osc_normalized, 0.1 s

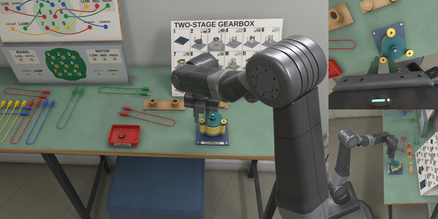R 555 81 90, 0 0 -100, -56 -83 0, 26. Base. Camera -88 352 861, 68 -15 -71, -29 -95 -8

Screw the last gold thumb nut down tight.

[0.000, 0.001, -0.002, 0.000, 0.000, 0.326, 0.54, 0.000, 0.000, 0.000]
